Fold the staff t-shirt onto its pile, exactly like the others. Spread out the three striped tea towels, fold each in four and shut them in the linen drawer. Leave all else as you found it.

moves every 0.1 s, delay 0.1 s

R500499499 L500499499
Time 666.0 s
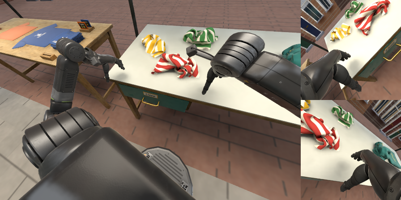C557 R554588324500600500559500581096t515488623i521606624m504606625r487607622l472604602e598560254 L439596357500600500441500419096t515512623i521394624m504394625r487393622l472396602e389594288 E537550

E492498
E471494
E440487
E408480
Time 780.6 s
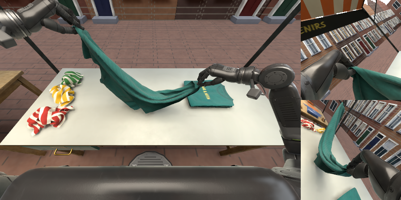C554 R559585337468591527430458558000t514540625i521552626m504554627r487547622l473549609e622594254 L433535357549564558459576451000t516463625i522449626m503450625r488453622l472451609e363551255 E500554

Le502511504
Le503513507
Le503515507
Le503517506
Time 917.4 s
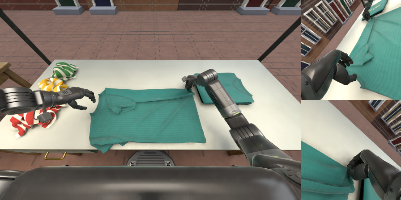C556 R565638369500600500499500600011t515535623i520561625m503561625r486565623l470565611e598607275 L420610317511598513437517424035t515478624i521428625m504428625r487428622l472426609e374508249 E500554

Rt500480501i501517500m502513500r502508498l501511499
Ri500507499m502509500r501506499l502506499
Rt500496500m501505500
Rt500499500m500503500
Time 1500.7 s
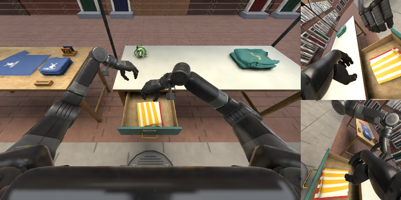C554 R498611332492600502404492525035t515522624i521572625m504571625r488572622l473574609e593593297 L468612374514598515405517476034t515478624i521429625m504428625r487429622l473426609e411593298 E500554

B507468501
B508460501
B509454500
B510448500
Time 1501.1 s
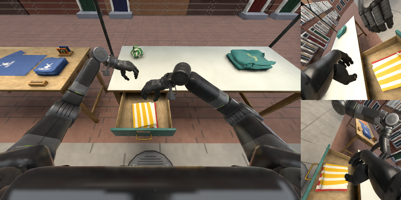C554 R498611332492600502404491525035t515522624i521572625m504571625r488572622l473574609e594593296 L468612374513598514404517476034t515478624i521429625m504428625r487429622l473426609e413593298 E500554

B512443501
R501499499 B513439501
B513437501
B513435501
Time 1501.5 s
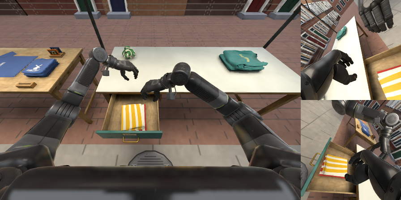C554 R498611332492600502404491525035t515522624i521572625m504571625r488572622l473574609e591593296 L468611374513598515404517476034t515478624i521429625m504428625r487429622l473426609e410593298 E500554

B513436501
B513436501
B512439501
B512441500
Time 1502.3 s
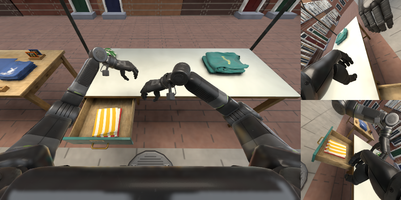C554 R497611332491600502404491525035t515522624i521572625m504571625r488572622l473574609e592593296 L467611374513598514404516475034t515478624i521429625m504428625r487429622l473426609e410593297 E500554

B505476500
B503484500
B501493500
B505498500
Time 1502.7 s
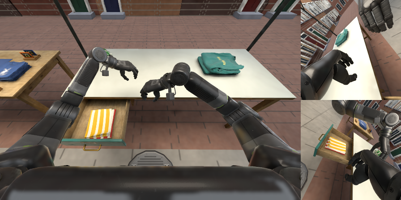C554 R497611332491600502404491525035t515522624i521572625m504571625r488572622l473574609e589593296 L467611374513598514404516476034t515478624i521429625m504428625r487429622l473426609e408593297 E500554

B514499500
B525498500
B536497500
B545496500
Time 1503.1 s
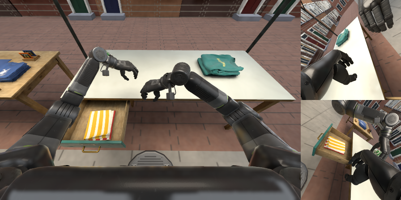C554 R498611333492600503404491525035t515522624i521572625m504571625r488572622l473574609e592593301 L468611375514598515405517476034t515478624i521429625m504428625r487429622l473426609e410593302 E500554

B550495499
B553494499
B553495499
B551495500
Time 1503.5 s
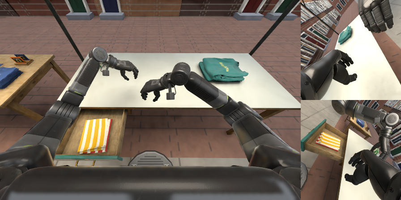C554 R498612332492600502404491525035t515522624i521572625m504571625r488572622l473574609e591593296 L467612374513598514404517476034t515478624i521429625m504428625r487429622l473426609e409593297 E500554

B546496500
B539496500
B530497499
B519498499
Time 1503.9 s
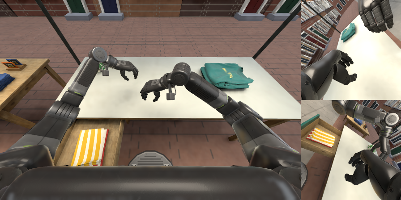C554 R498612331492600502404491525035t515522624i521572625m504571625r488572622l473574609e591593296 L467612373513598514404517475034t515478624i521429625m504428625r487429622l473426609e409593297 E500554

B508499500
hold
hold
hold
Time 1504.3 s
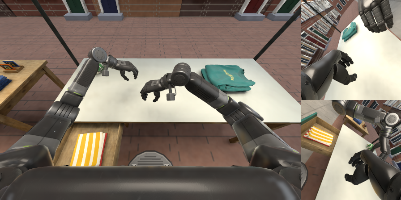C554 R498611331492600502404491525035t515522624i521572625m504571625r488572622l473574609e591593295 L467611373513598515404517476034t515478624i521429625m504428625r487429622l473426609e408593296 E500554

hold
hold
hold
hold
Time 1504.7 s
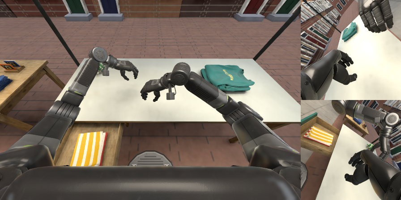C554 R498612332492600502404491525035t515522624i521572625m504571625r488572622l473574609e591593296 L467612374513598514404517476034t515478624i521429625m504428625r487429622l473426609e409593297 E500554

hold
hold
hold
B504500495
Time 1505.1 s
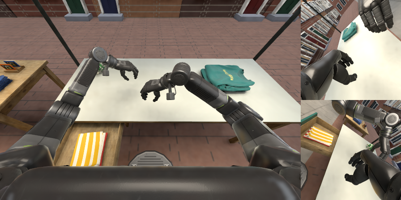C554 R498611332492600502404491525035t515522624i521572625m504571625r488572622l473574609e591593296 L467611374513598515404517476034t515478624i521429625m504428625r487429622l473426609e409593298 E500554

B515502482
B527503466
B533503458
B531503463
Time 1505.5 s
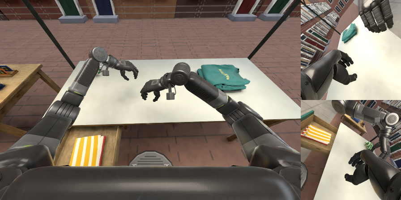C554 R498611333492600503404491525035t515522624i521572625m504571625r488572622l473574609e592593299 L467611375513598515405517476034t515478624i521429625m504428625r487429622l473426609e410593303 E500554

B519502477
hold
B500500499
B500500499
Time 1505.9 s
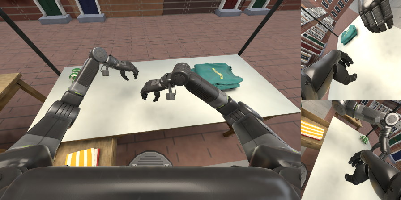C555 R498611330491600502404491525035t515522624i521572625m504571625r488572622l473574609e591593293 L467612372513598514404516475034t515478624i521429625m504428625r487429622l473426609e408593294 E500554

B502500497
B504500495
B506501494
B507501493
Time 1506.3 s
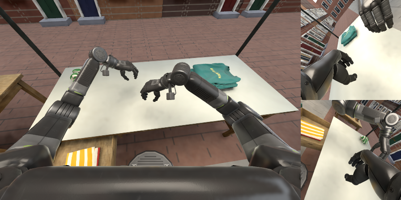C554 R498611332492600502404491525035t515522624i521572625m504571625r488572622l473574609e591593297 L467611375513598515404517476034t515478624i521429625m504428625r487429622l473426609e409593299 E500554

B507501492
B507501490
B508501489
B509501489
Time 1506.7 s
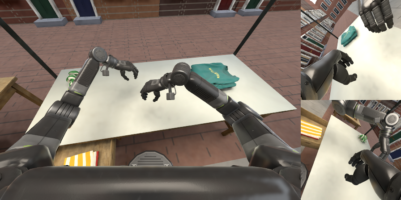C554 R498611332492600502404491525035t515522624i521572625m504571625r488572622l473574609e591593296 L467611374513598515404517476034t515478624i521429625m504428625r487429622l473426609e409593297 E500554

B509501489
B510501488
B510501487
B510501487
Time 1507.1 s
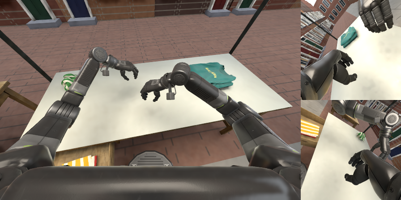C554 R498611332492600502404491525035t515522624i521572625m504571625r488572622l473574609e591593296 L467611374513598515404517476034t515478624i521429625m504428625r487429622l473426609e409593299 E500554

B510501487
B511501487
B511501487
B510501487
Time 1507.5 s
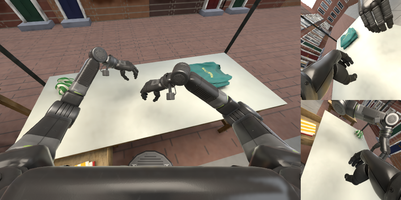C554 R498611332492600502404491525035t515522624i521572625m504571625r488572622l473574609e591593297 L467611374513598515404517476034t515478624i521429625m504428625r487429622l473426609e409593299 E500554

B510501487
B510501488
B510501489
B509501489
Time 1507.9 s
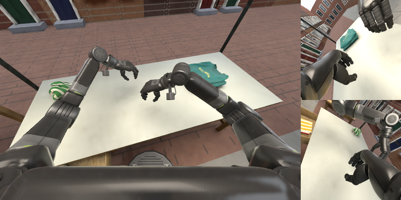C554 R498611332492600502404491525035t515522624i521572625m504571625r488572622l473574609e591593296 L467611374513598515404517476034t515478624i521429625m504428625r487429622l473426609e409593298 E500554

B508501490
B507501491
B506501491
B506501492
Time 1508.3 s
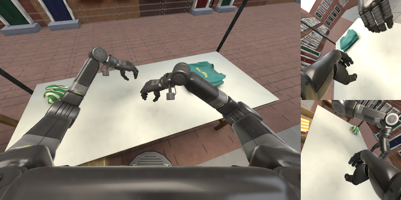C554 R498611332492600502404491525035t515522624i521572625m504571625r488572622l473574609e591593296 L467611374513598515404517476034t515478624i521429625m504428625r487429622l473426609e409593298 E500554

B505501494
B504501495
B503500496
hold
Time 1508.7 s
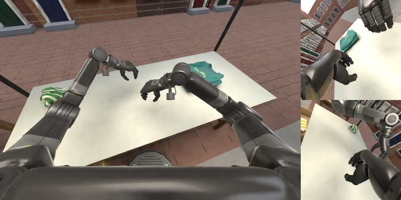C554 R498611332492600502404491525035t515522624i521572625m504571625r488572622l473574609e591593296 L467612374513598514404517475034t515478624i521429625m504428625r487429622l473426609e409593298 E500554

hold
B501500499
hold
B502501498
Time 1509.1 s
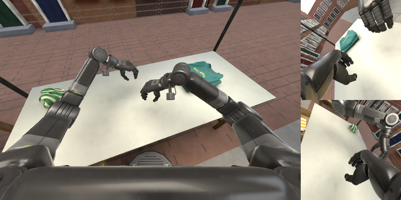C554 R498611332492600502404491525035t515522624i521572625m504571625r488572622l473574609e591593296 L467611374513598515404517476034t515478624i521429625m504428625r487429622l473426609e409593298 E500554

B503501497
B504500495
B504500495
B504501494
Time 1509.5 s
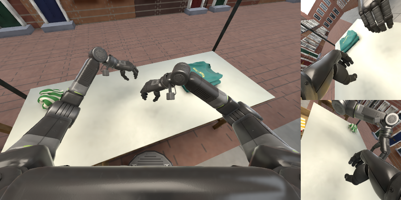C554 R498611332492600502404491525035t515522624i521572625m504571625r488572622l473574609e591593296 L467611374513598515404517476034t515478624i521429625m504428625r487429622l473426609e409593298 E500554

B505501494
B505500494
B505500494
B504501494
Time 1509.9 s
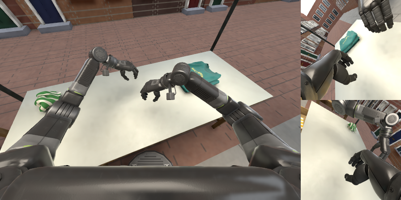C554 R498611332492600502404491525035t515522624i521572625m504571625r488572622l473574609e591593296 L467611374513598515404517476034t515478624i521429625m504428625r487429622l473426609e409593298 E500554

B504501495
B504500495
B504500496
B503501497
